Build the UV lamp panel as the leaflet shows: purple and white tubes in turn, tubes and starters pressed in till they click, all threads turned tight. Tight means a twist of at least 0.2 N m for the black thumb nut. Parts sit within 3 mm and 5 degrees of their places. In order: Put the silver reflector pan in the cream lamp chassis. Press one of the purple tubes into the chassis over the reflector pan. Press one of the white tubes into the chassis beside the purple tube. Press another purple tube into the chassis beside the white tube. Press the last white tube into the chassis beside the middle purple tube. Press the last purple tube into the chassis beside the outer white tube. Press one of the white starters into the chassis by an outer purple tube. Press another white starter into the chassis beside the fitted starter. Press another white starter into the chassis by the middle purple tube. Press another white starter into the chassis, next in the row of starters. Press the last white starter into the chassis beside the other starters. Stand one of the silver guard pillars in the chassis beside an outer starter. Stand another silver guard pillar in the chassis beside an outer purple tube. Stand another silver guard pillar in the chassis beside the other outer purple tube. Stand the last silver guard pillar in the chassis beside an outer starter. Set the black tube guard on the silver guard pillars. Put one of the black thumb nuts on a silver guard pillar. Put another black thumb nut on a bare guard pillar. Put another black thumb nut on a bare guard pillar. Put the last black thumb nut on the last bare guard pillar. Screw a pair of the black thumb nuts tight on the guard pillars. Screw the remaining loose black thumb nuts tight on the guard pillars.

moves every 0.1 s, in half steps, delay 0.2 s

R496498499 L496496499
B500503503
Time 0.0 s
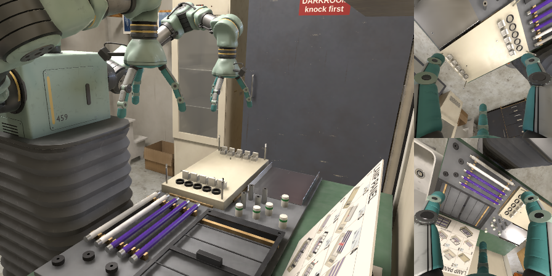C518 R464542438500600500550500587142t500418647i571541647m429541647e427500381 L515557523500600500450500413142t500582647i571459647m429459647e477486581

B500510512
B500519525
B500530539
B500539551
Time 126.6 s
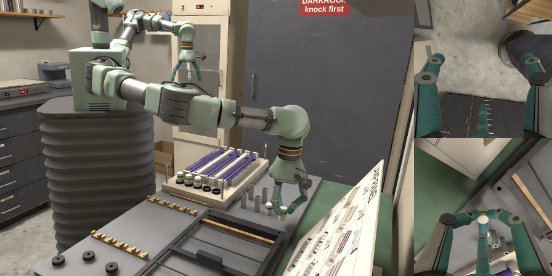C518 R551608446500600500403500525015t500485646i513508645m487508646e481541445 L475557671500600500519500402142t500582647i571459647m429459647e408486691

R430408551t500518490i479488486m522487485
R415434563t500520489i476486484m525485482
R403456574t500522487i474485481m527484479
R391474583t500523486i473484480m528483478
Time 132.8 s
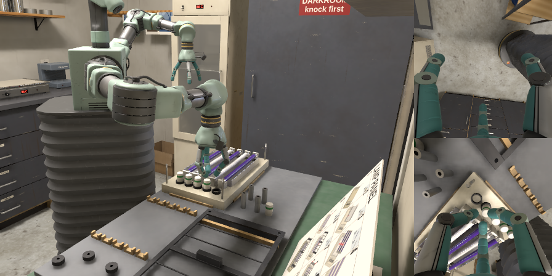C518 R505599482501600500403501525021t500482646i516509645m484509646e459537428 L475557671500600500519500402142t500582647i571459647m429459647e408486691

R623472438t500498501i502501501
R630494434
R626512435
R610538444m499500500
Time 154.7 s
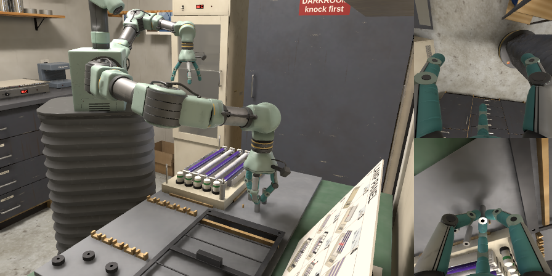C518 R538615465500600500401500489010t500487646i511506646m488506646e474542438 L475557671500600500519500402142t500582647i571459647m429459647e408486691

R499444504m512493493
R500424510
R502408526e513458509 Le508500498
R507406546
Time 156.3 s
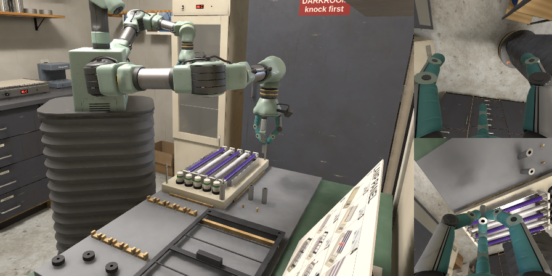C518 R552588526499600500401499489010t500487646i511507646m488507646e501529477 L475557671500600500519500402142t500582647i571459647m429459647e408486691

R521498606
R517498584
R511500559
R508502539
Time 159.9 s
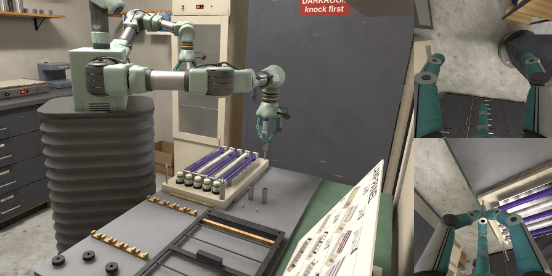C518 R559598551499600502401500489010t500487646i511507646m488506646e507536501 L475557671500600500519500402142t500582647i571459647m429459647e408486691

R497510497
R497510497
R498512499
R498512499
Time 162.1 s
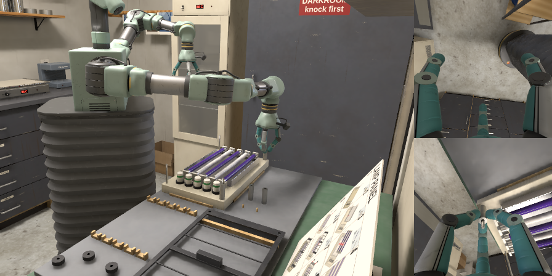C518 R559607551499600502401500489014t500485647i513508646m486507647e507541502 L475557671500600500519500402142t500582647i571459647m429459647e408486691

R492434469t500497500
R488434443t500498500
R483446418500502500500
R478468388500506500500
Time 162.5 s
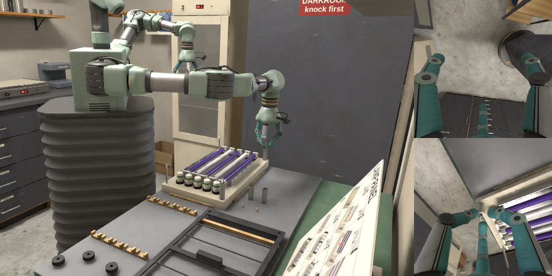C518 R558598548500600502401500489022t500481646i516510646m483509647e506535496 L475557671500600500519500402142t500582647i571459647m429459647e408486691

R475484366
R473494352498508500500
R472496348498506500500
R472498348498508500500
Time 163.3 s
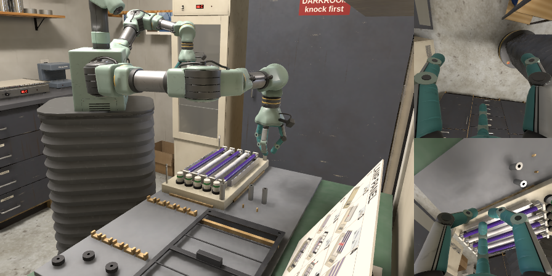C518 R550593502500600501400500496023t500480647i517510646m483509647e491532457 L475557671500600500519500402142t500582647i571459647m429459647e408486691

R480542406
R487560439
R493566463
R496556484
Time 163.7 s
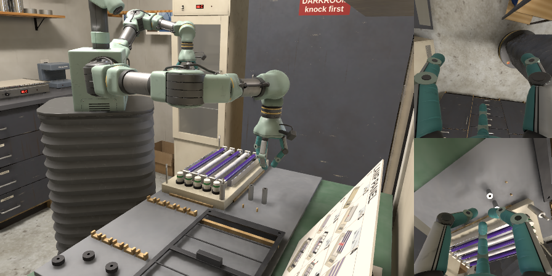C518 R546598481500600500400500499023t500480647i517510646m483509647e483535447 L475557671500600500519500402142t500582647i571459647m429459647e408486691

R496542493
R498522499
hold
R498498500
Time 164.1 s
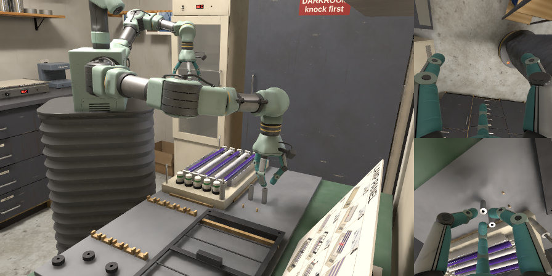C518 R546608478500600500400500499023t500480647i517510646m483509647e483539447 L475557671500600500519500402142t500582647i571459647m429459647e408486691

hold
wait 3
R499496502
hold
hold
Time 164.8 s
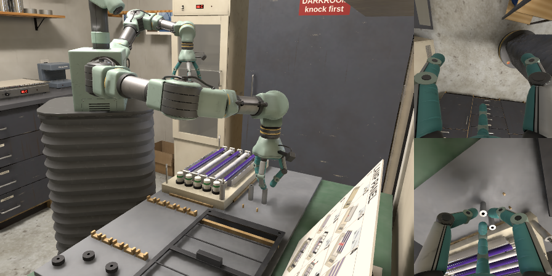C518 R546609478500600500400500499023t500480647i517510646m483509647e483539447 L475557671500600500519500402142t500582647i571459647m429459647e408486691

hold
R496512501
R494524501
R494532501
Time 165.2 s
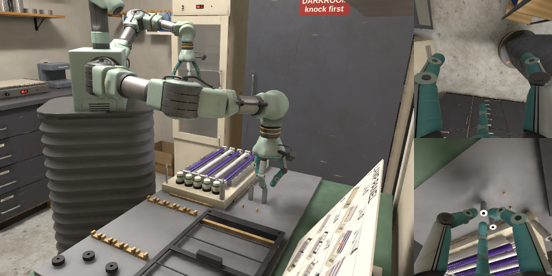C518 R546609478500600500400500499023t500480647i517510646m483509647e483539447 L475557671500600500519500402142t500582647i571459647m429459647e408486691

R496528501
R498516500
hold
hold
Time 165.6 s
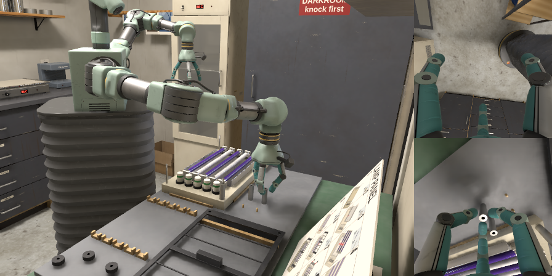C518 R546615478500600500400500499023t500480647i517510646m483509647e483542447 L475557671500600500519500402142t500582647i571459647m429459647e408486691

hold
R498498499t500505500i497498500m505498500
hold
Rt500505500i497498501m505498500
Rt500505500i496498501m505497500
Rt500505500i496498500m505497500
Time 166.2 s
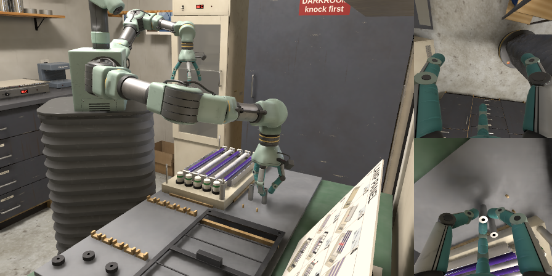C518 R546615478500600500400500499016t500484647i515508646m486508647e483542447 L475557671500600500519500402142t500582647i571459647m429459647e408486691

Rt500501500i495497500m501499500
Rt500503498i495497497m505497497
Rt500507496i490494494m510494494
Rt500509495i489494493m512493493
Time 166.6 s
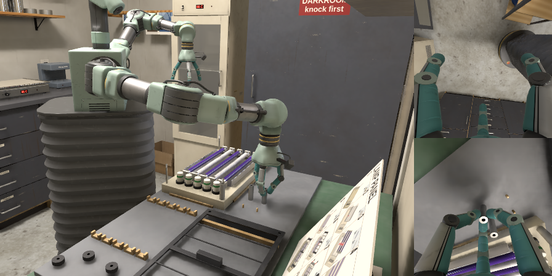C518 R546615478500600500400500499013t500486647i513507648m488507648e483542447 L475557671500600500519500402142t500582647i571459647m429459647e408486691

Rt500507496i492495495m509495494
R496490501m509495495
R496478501
R497456503i492496496
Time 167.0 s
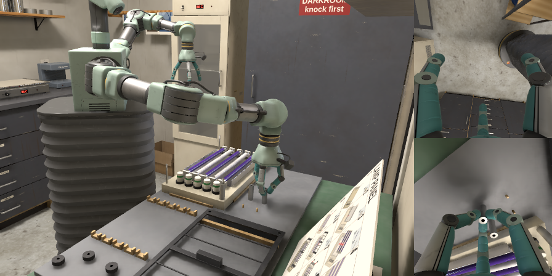C518 R546615478500600500400500499011t500487646i512507647m489507647e483542447 L475557671500600500519500402142t500582647i571459647m429459647e408486691

R497434505
R494414518
R486404534
R479408557
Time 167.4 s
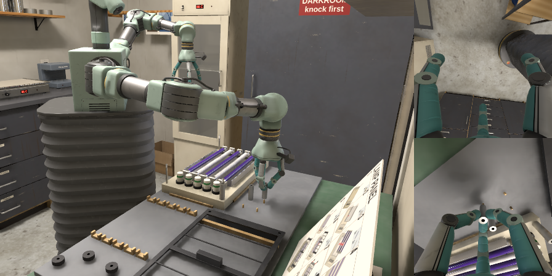C518 R545605479500600500400500499011t500487646i512507646m489507646e483538447 L475557671500600500519500402142t500582647i571459647m429459647e408486691

R473422575
R467442597t500507497i491495495m509494495
R461458615
R457474631m510494494
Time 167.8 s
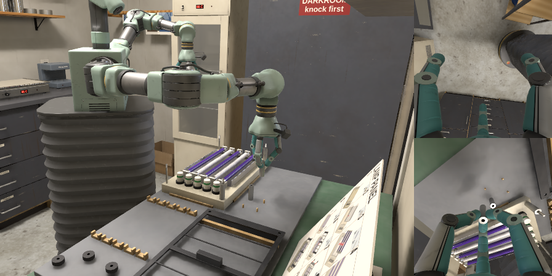C518 R541591491501600500400501499011t500487646i512507646m489507646e485531449 L475557671500600500519500402142t500582647i571459647m429459647e408486691

R453486640t500508496
R452494644m510494494
R450498645i490495495
R452498644m511493494
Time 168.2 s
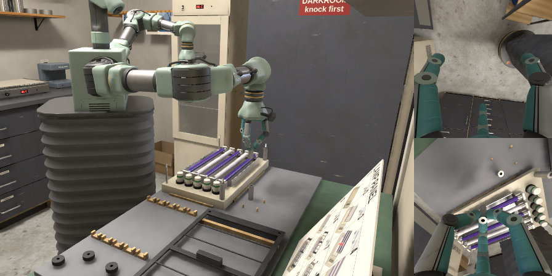C518 R535588512500600499400500499011t500487646i512507646m489506646e492530458 L475557671500600500519500402142t500582647i571459647m429459647e408486691

R450498645t500509496i490494494
R452496644
R452498644i489494494
R453498640m512492493
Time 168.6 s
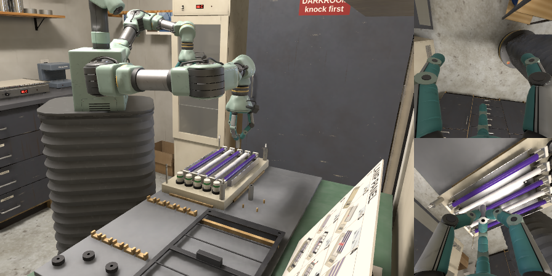C518 R526588538500600499400500499010t500487646i512507646m489506646e501531476 L475557671500600500519500402142t500582647i571459647m429459647e408486691

R455498631e528514621
R460498613
R466500593
R474498570
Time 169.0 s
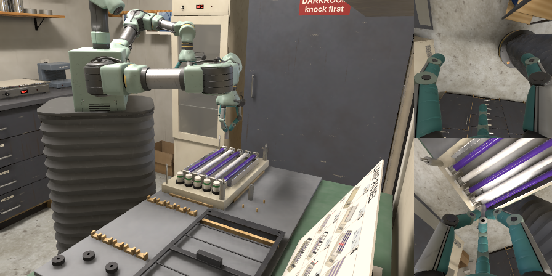C518 R518588563500600499400500499010t500487646i512507646m489506646e506533496 L475557671500600500518500402142t500582647i571459647m429459647e408487691

R482500550
R489502530
hold
hold
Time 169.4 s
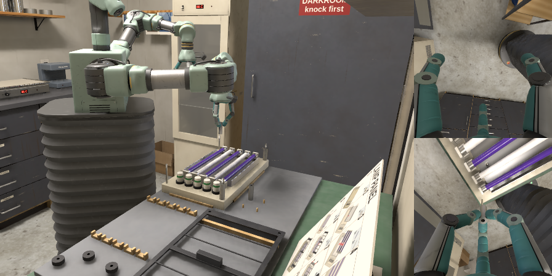C518 R514588576500600499400500499010t500487646i512507646m489506646e507533507 L475557671500600500519500402142t500582647i571459647m429459647e408487691

R497498497
hold
hold
hold
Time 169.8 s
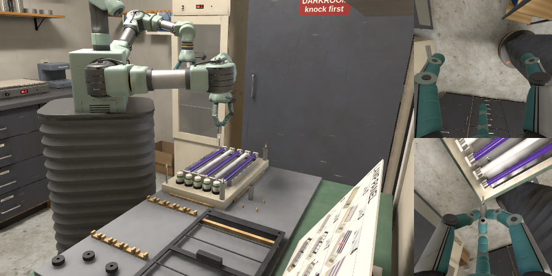C518 R514589577500600500400500499010t500487646i512507646m489506646e507533507 L475557671500600500519500402142t500582647i571459647m429459647e408487691

hold
R499498496
R499498494
hold
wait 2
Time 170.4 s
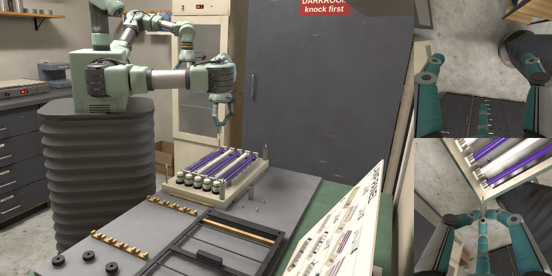C518 R514589577500600500400500499010t500487646i512507646m489506646e507533507 L475557671500600500519500402142t500582647i571459647m429459647e408487691

hold
R499498496502500500500
R499500496504500499500
R499504496
R499508496
R499510496
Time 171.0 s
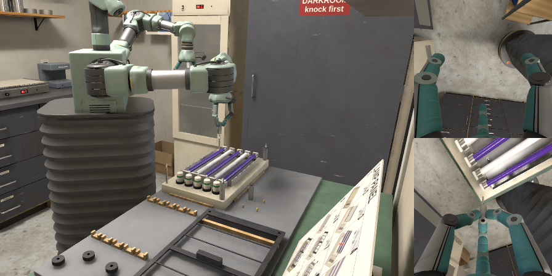C518 R514589577500600501400500499010t500487646i512507646m489506646e507534506 L475557671500600500519500402142t500582647i571459647m429459647e408487691

R498512499
R498512499
R498512499t499510495i490493494
R497510497
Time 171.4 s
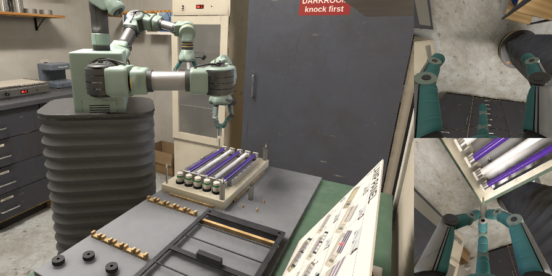C518 R514591576500600501400500499010t500487646i512507646m489506646e507536506 L475557671500600500519500402142t500582647i571459647m429459647e408487691

R497510497
R497510497
R500512498
R500512498
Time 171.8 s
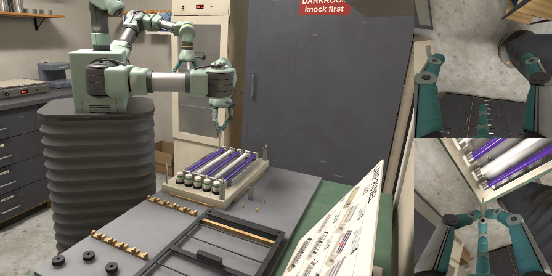C518 R514594576500600501400500499010t500487646i512506646m489506646e507537505 L475557671500600500519500402142t500582647i571459647m429459647e408487691

R500512498
R498510499
R497510497
R497510497
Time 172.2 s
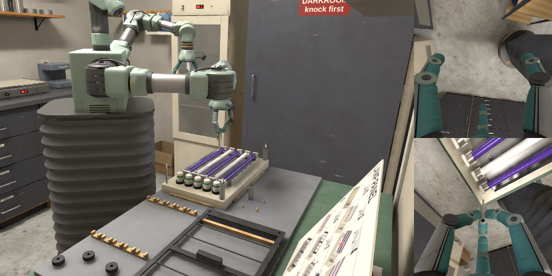C518 R514596577500600501400500499010t500487646i512506646m489506646e507539505 L475557671500600500519500402142t500582647i571459647m429459647e408487691

R497512497
R498512499
R498512499
R500510498
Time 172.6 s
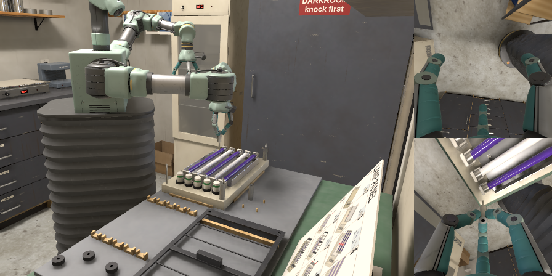C518 R514599576500600501400500499010t500487646i512506646m489506646e507541505 L475557671500600500519500402142t500582647i571459647m429459647e408487691

R499510496
R499510496i490494495
R497512497
R498512499
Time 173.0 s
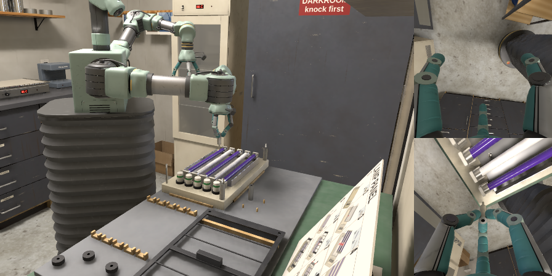C518 R514601576500600501400500499010t500487646i512506646m489506646e507542505 L475557671500600500519500402142t500582647i571459647m429459647e408487691

R498512499
R498510499
R498510499
R498510499
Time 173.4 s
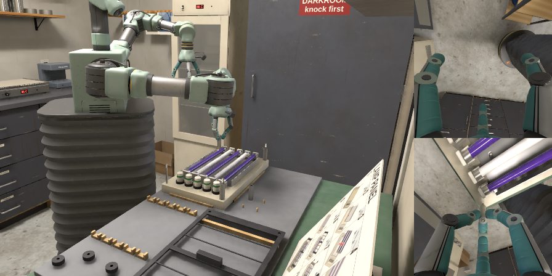C518 R514604576500600501400500499010t500487646i512506646m489506646e507544505 L475557671500600500519500402142t500582647i571459647m429459647e408487691

R500512498
R499512496
R499510496
R497506497
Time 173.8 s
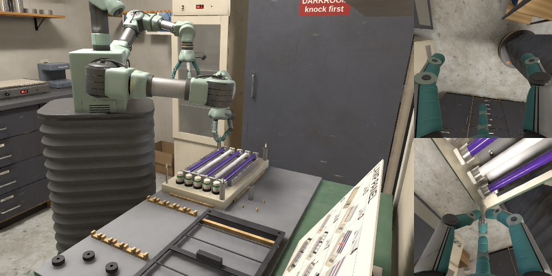C518 R514606577500600501400500499010t500487646i512506646m489506646e507546506 L475557671500600500519500402142t500582647i571459647m429459647e408487691

hold
hold
hold
Rt499507497i492496496m509494495
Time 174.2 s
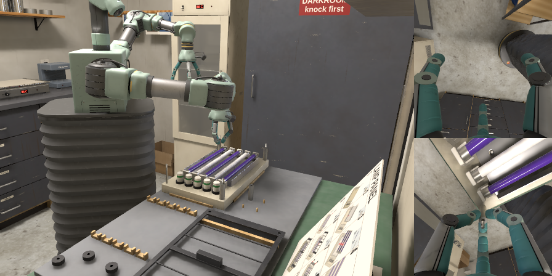C518 R514607576500600501400500499010t500487646i512506646m489506646e507546505 L475557671500600500519500402142t500582647i571459647m429459647e408487691

R500494498t500503499i497499499m503498498
Rt500499500i501500500m499500500
R500492498t500498500i502501500m498501500
R497484497t500497500i503501500m497501500
R497470497t500496500i504502500m497502500
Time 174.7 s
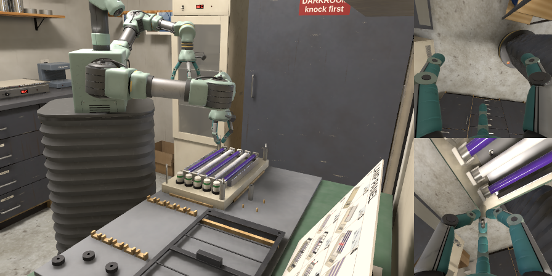C518 R514607576500600501400500499014t500485647i514507647m487507647e507546505 L475557671500600500519500402142t500582647i571459647m429459647e408487691

R497454497t500493500i506504500m493504500
R498446499
R498448499
R498460499t500498500
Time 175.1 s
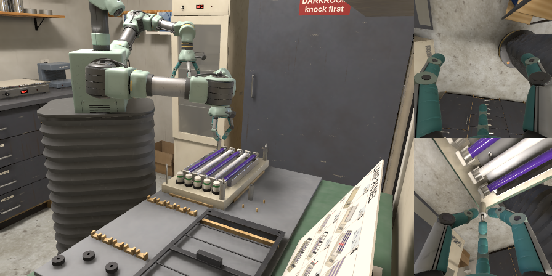C518 R514601576501600502400501499026t500479647i519510647m482510647e507542505 L475557671500600500519500402142t500582647i571459647m429459647e408487691

R498476499
hold
hold
R499496496
